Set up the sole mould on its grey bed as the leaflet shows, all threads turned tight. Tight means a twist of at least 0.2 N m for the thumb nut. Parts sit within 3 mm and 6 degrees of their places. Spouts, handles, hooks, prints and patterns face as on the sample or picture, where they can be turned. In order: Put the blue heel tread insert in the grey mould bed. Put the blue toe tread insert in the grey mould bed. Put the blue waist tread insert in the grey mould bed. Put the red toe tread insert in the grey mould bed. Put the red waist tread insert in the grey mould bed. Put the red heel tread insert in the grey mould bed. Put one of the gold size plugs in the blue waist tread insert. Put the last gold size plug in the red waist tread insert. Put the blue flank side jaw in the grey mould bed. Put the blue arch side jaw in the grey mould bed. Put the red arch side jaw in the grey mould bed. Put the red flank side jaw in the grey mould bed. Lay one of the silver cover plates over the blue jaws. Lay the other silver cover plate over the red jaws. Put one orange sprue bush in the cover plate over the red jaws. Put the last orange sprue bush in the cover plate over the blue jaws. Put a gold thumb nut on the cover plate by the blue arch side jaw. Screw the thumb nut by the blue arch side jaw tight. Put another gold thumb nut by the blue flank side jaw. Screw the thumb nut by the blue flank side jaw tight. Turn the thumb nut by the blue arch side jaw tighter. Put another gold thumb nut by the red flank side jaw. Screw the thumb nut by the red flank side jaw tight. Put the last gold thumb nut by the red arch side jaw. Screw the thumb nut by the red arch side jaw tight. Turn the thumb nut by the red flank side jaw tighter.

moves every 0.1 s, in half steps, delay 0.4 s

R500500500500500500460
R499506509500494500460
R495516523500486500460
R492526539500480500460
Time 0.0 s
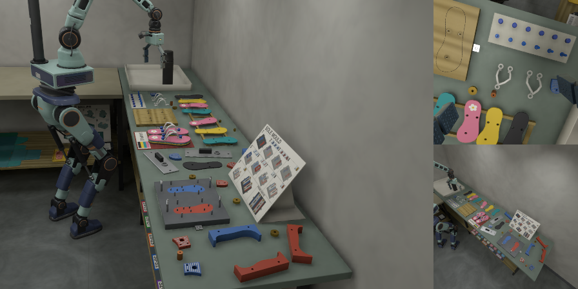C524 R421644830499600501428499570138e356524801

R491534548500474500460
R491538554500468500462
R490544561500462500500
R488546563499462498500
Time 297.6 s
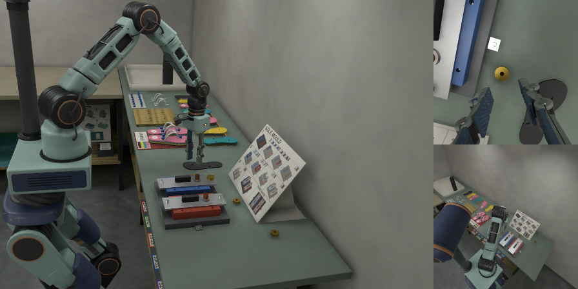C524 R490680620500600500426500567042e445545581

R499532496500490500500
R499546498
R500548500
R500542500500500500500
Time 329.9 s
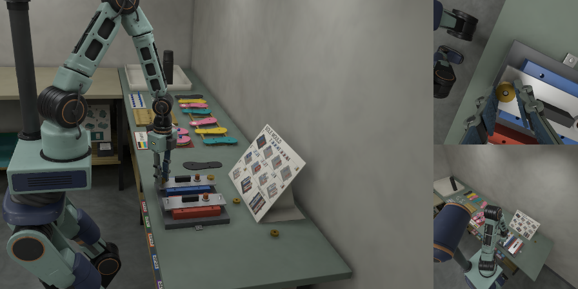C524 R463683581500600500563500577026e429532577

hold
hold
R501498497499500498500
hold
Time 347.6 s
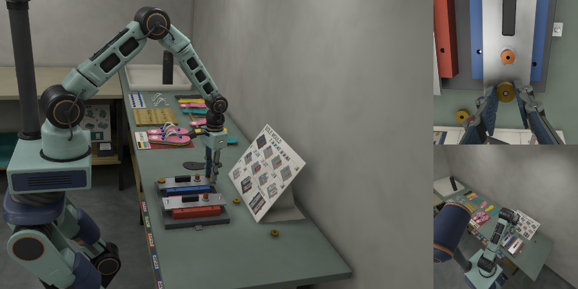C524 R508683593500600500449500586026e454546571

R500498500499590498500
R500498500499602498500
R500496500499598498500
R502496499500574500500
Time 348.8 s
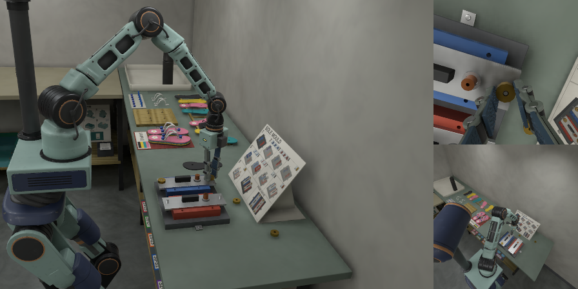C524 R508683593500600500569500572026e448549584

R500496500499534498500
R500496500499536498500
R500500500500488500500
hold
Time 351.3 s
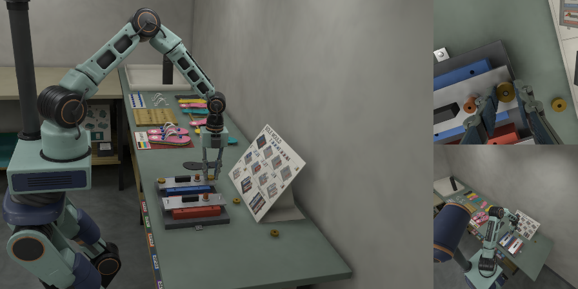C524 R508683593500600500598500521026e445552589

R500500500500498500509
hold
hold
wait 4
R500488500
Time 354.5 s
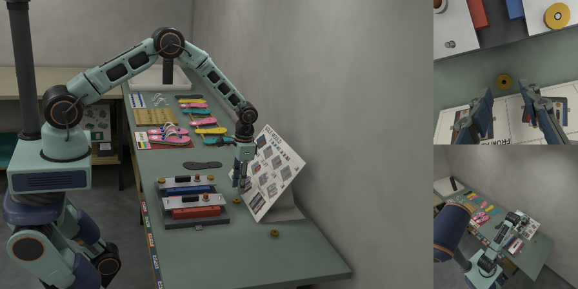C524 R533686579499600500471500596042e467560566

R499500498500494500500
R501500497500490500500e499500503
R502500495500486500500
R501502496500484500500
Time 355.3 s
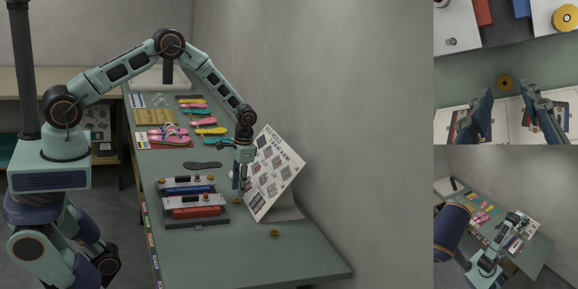C524 R533687579500600500465500594042e467560566

R500526500
R501518502
R500510500
hold
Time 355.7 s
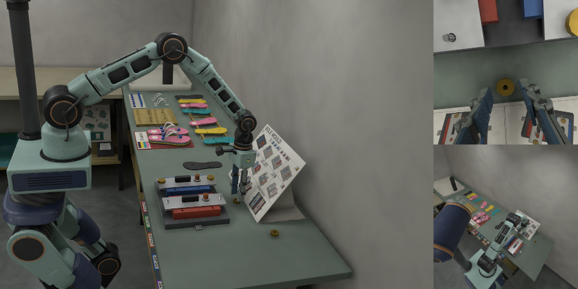C524 R533693578500600500459500591042e470563566

R500500500
R500500500500500500474
hold
hold
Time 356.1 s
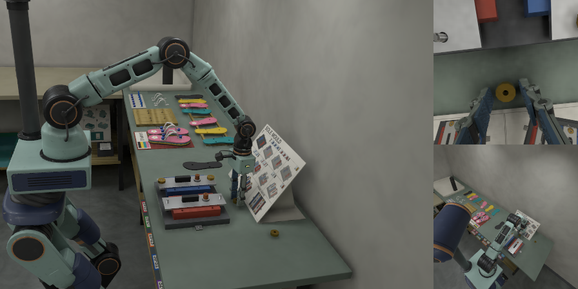C524 R533697578500600500459500591042e471566566

hold
hold
hold
hold
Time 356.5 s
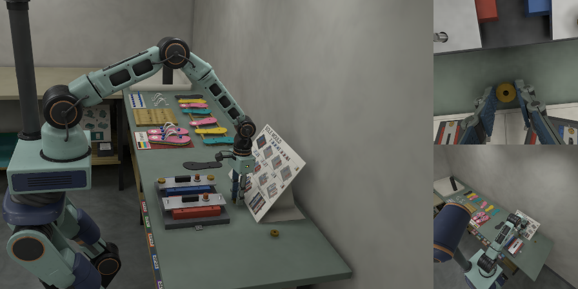C524 R533697578500600500459500591028e471566566

hold
R500478500
R500452500
R498432501
R500426500
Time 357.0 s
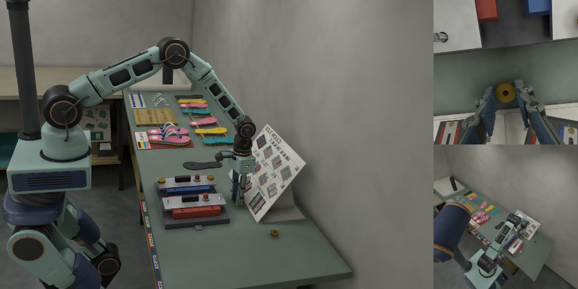C524 R533697578500600500459500591028e471566566

R499434498500492500500
R496448495500482500500
R492468490498466501500
R489484487499450503500
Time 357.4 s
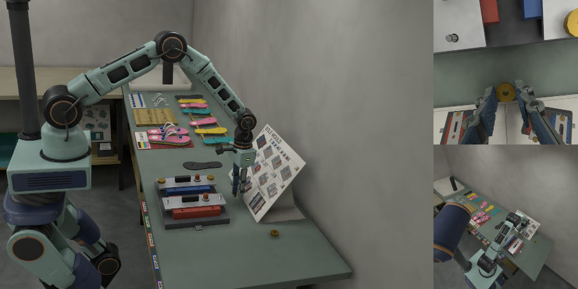C524 R533688578500600500459500591028e468560565

R483492483499434503500
R481488477501422502500
R479486476500412500500
R476488474501408502500
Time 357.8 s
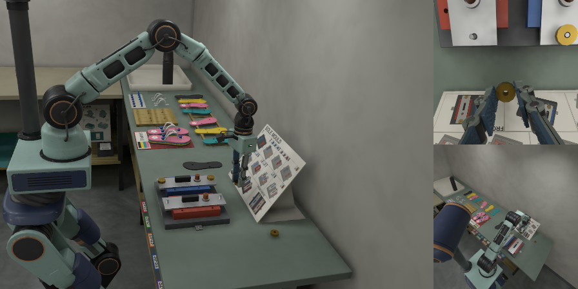C524 R532677577501600500447500585028e464553563

R477490476499408503500
R479492476501406502500
R479496476501406502500
R478496474500408500500
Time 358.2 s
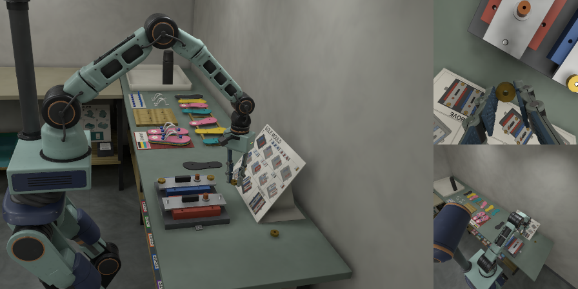C524 R528674572500600500409500542028e463548555

R477496476500408500500
R477498476500412500500e492490467
R482500479499424503500
R486502484499436503500
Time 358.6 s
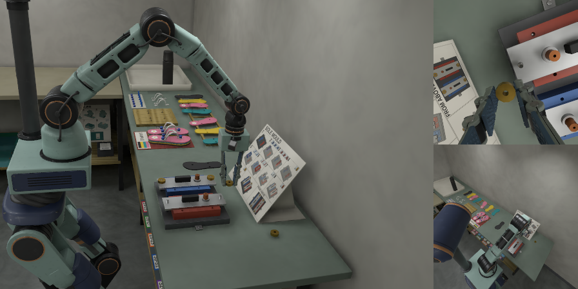C524 R523673567500600500403500474028e462545545

R489512487500452500500
R491524493500470500500
R497528497500484500500
R500524500
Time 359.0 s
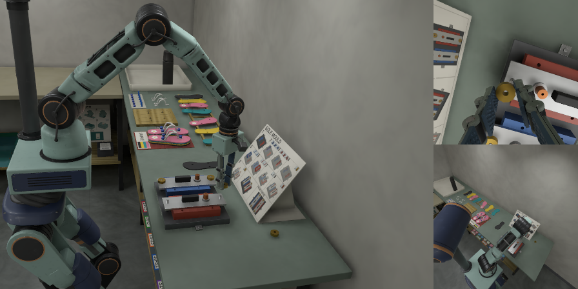C524 R518672562500600500439500421028e460542537

R499512498
R498504501
hold
hold
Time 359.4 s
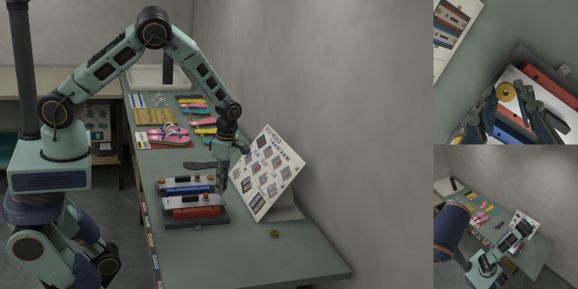C524 R517676560500600500462500408028e461544534

hold
R501498504
R500500506
R499504504
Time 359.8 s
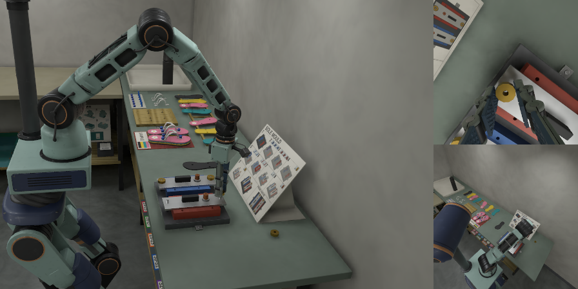C524 R517678560500600500462500408028e462545534

R500508500
R500508500
R500508500
R500510500
R500510500
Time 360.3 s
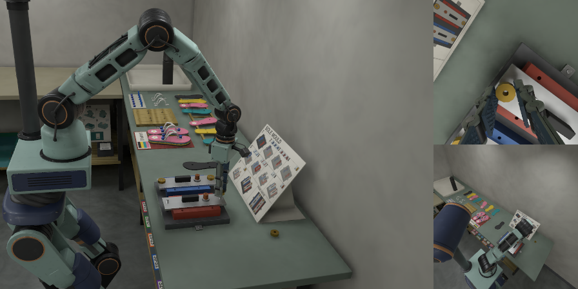C524 R517679561500600500462500408028e462545535

R500510500
R501508502
R500500500
hold
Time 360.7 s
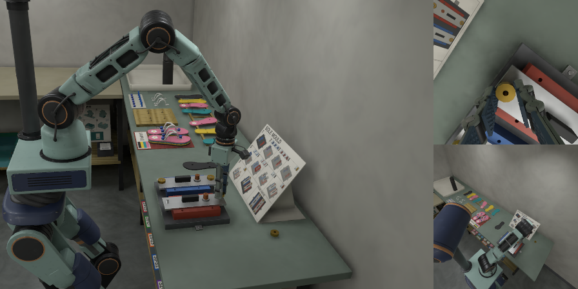C524 R517681561500600500462500408028e463546535

hold
R501500502
hold
hold
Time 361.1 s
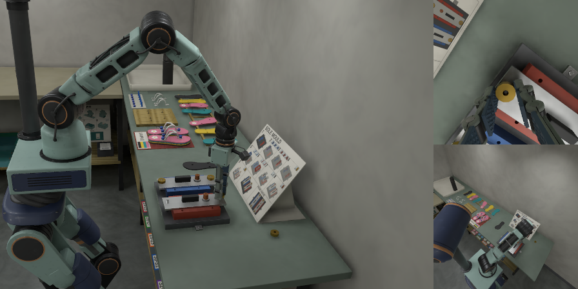C524 R517681561500600500461500408028e464547535

R501500502500542500504
R501500502502588499500
R501500502502606499500
R501500502500604500500
R501500502500604500500
R501498502499602498500
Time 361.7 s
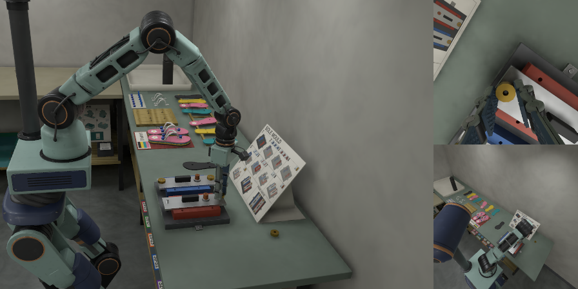C524 R517681561500600500451500413028e464546536

R501498502499576498500
R501498502500550500500
R500498500502538499500
R500498500501534497500
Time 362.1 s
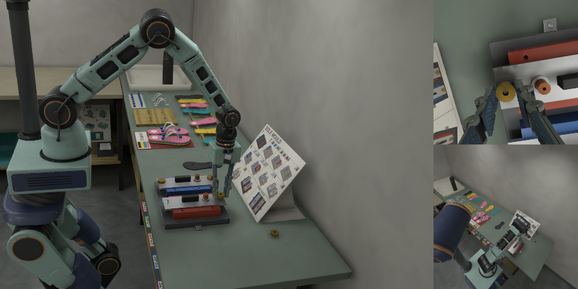C524 R517681561500600500403500474028e462545543

R500498500500534500500
R501498502500538500500
R500498500500564500500
R500498500500590500500
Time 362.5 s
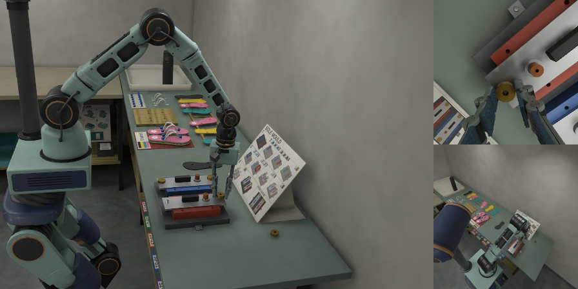C524 R517681561500600500402500519028e461545548

R500498500499604498500
R498498501499606498500e489504546
R498498501500604500500
R498498501500600500500
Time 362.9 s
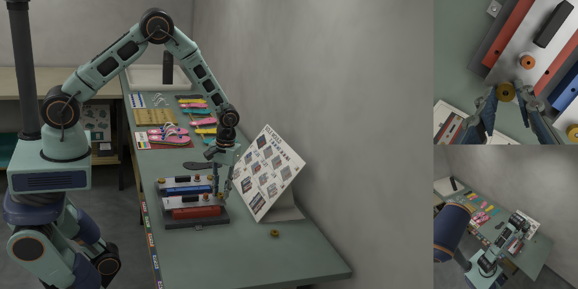C524 R517681561500600501414500552028e461545551

R498498501500574500500
R498498501500550500500
R498498501500538500500
R498498501500534500500
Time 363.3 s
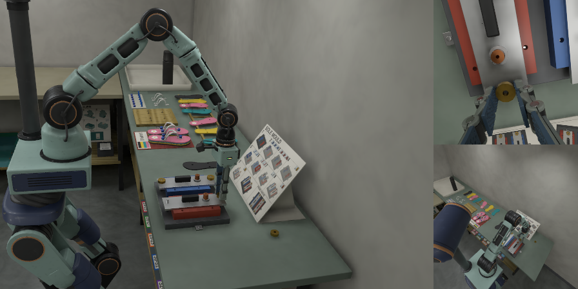C524 R517682561500600500477500597028e459546560

R498498501500534500500
R498498501500538500500
R498498501500562500500
R498498501500590500500
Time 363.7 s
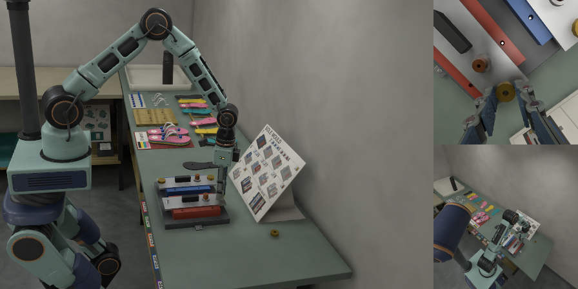C524 R517682561500600500522500598028e458547565

R498498501499604498500
R498498501499606498500
R498496501501604497500e489518542
R499496503502604499500
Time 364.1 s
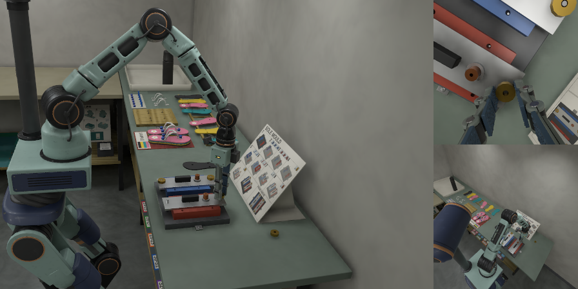C524 R517682561500600500554500584028e457548568

R499496503500604500500
R501496502499592498510
R501498502499518498507
R500498500500440500500
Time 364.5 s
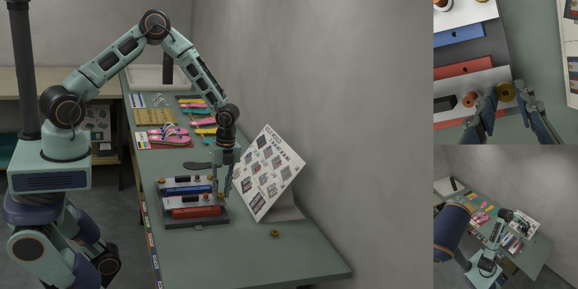C524 R517682561500600500598500521028e455551577

R499500496499402503500
R499500498498396501500
R500500500500394500500
R500500500501396502500
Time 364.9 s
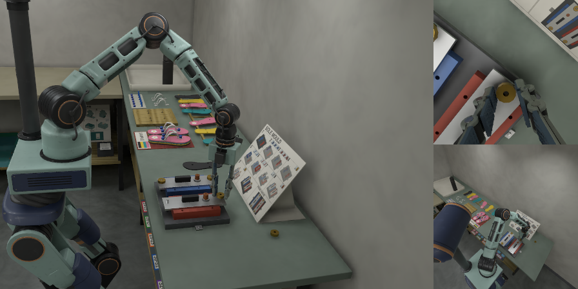C524 R517682561500600500595500469035e454554582

R500500500501396502500
R500500500500396500500e508490470
R499500498500398500500
R500502500498396501500
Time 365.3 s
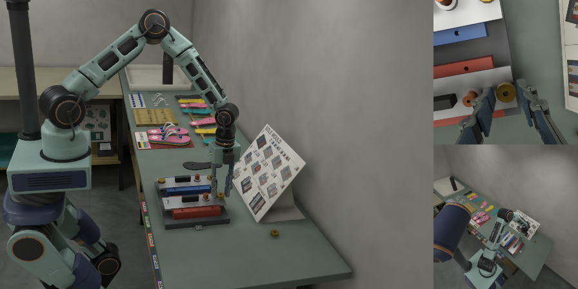C524 R517681561500600500590500544035e456550574

R500500500498396501500
R501500502501398502500
R500500500501398502500
R500500500500396500500
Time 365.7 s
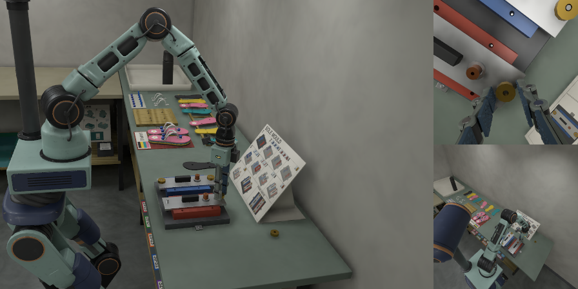C524 R517682561500600500533500594035e457547567

R500500500500396500500
R500500500498396501500
R500500500499396503500
R500500500501398502500
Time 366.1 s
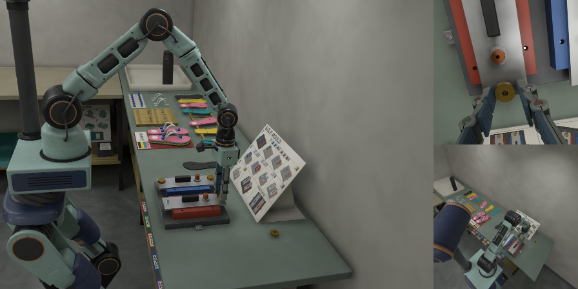C524 R517682561500600500456500590035e459545558

R500502500500398500500
R500502500500396500500
R499500503500396500500
R500500500500396500500e506504468
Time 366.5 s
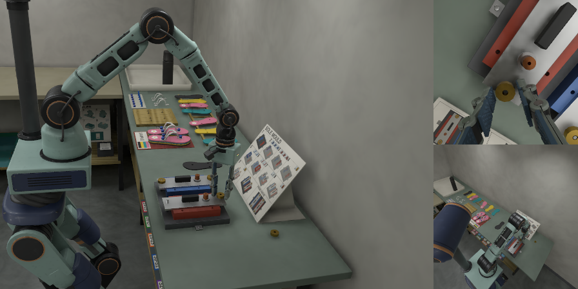C524 R517681561500600500405500532035e461545550

R500500500501396502500
R500500500501398502500
R499500498500398500500
R498502501500412500489
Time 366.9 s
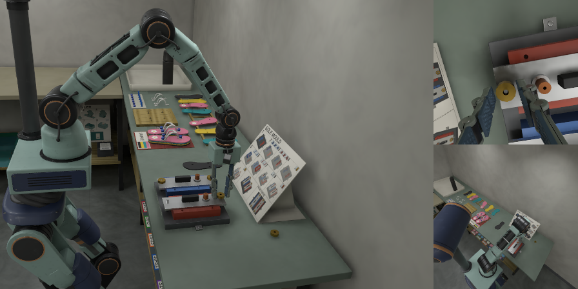C524 R517682561500600500410500456035e463545541

R500502500500482500500
R502500499500562500500
R501498502500598500500
R501498502500606500493
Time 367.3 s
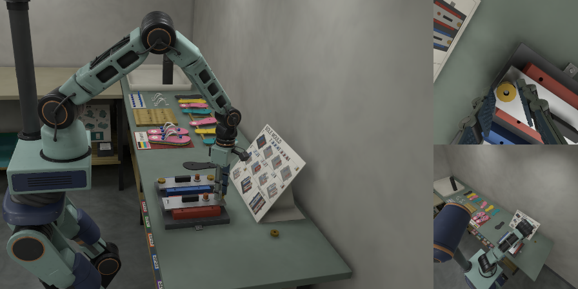C524 R517681561500600500467500406035e464547534

R501498502499604498500
R501498502499604498500
R501498502499604498500
R500498500499598498500e489494542
